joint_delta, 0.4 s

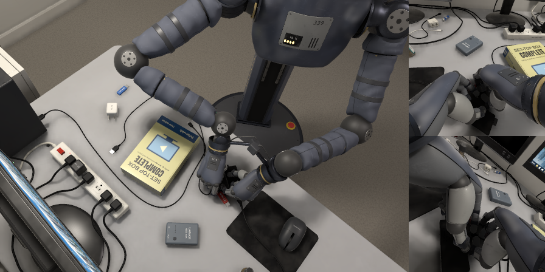R joints 63 50 -96 119 -160 70 -77, 489 -169 -3, 6 15 -99, 97 -25 2, 0, tips 18 36 106, 20 56 108, 7 44 63, -10 42 57, -22 42 51. L joints 37 4 -50 86 44 -71 46, 477 -143 30, -43 -46 -78, -89 38 27, 13, tips 15 -28 125, 14 -69 126, 6 -43 74, -10 -40 66, -22 -39 59. Torso joints 619. Base. Camera 880 -230 1028, -48 0 -88, -14 99 7

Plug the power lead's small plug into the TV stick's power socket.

R504506500505504495492501t501507497i501492496m500500500r500500500l501499500 L420524493638312498677499t500500500i500503500m500500499r500500499l500500500
